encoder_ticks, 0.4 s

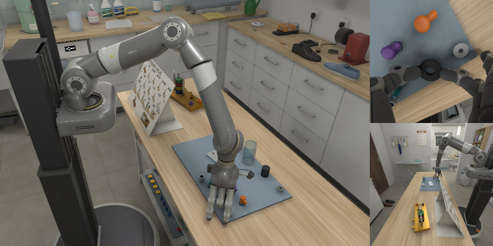R joints 7 61 -33 96 37 45 37, 544 -298 41, 0 0 -100, -43 -90 0, 32, tips 0 -30 159, 30 97 176, 0 25 160, -30 100 175. Torso joints 880. Base. Camera 268 -1061 936, 14 81 -57, 99 -17 0
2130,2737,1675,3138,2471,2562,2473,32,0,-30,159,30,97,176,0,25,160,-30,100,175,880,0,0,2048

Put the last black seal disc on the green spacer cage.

2103,2702,1670,3166,2453,2565,2468,17,0,-12,149,30,94,177,0,-1,146,-30,97,176,880,0,0,2048
